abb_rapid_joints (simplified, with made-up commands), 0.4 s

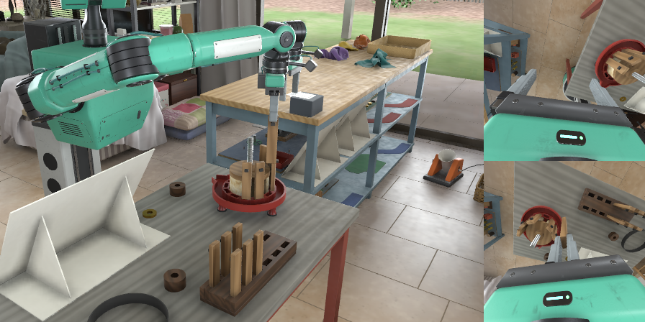R joints 113 11 -100 69 -67 93 36, 658 -9 353, 0 -1 -100, 36 -93 0, 11. L joints 97 62 -79 102 97 -106 41, 559 378 304, 0 -1 -100, 0 -100 1, 110. Torso joints 581. Base. Camera 1111 -1149 768, -39 82 -41, 90 44 2
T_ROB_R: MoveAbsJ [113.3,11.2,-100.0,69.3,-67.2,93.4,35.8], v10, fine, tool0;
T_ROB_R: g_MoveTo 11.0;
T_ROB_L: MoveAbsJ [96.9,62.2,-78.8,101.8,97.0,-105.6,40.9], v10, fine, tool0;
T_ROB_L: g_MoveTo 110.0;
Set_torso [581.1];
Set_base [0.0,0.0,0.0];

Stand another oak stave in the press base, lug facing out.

T_ROB_R: MoveAbsJ [112.4,7.5,-97.1,68.8,-68.2,94.1,21.0], v150, fine, tool0;
T_ROB_R: g_MoveTo 0.0;
Set_base [0.0,0.1,0.0];
